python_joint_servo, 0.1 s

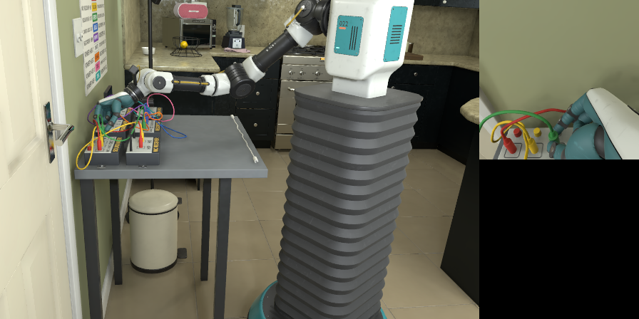R joints 23 37 70 39 -43 50, 599 -510 939, 51 43 -75, 65 -76 0, 2, tips 15 36 124, 16 59 125, 7 45 63, -10 43 56, -22 42 51. Torso joints 415. Base. Camera 1203 734 1338, -66 -67 -34, -73 68 6
arm.servo_j([0.402, 0.642, 1.218, 0.673, -0.744, 0.869])
arm.gripper.move(0.002)
arm.move_thumb(0.015, 0.036, 0.124)
arm.move_index(0.016, 0.059, 0.125)
arm.move_middle(0.007, 0.045, 0.063)
arm.move_ring(-0.010, 0.043, 0.056)
arm.move_little(-0.022, 0.042, 0.051)
torso.move(0.415)
base.move(0.000, 0.000, 0.000)

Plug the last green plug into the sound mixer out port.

arm.servo_j([0.403, 0.635, 1.200, 0.675, -0.732, 0.856])
arm.gripper.move(0.000)
arm.move_thumb(0.016, 0.047, 0.120)
arm.move_index(0.017, 0.048, 0.121)
arm.move_middle(0.007, 0.046, 0.063)
arm.move_little(-0.021, 0.042, 0.051)
